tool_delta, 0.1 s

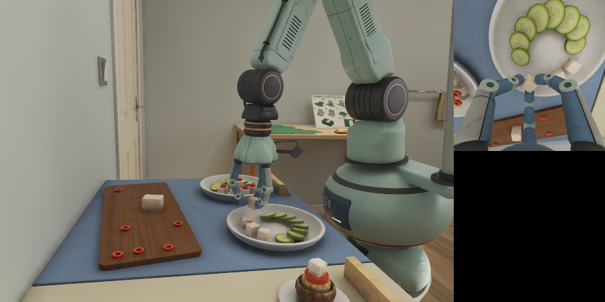R 68 248 675, -1 100 0, -52 -1 -86, 22, tips 0 -19 146, 17 10 146, -16 9 146. Base. Camera 309, 1 20 98, 100 -3 0

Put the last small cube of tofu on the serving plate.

R502500504500501500485t500502500i497499499m502499499
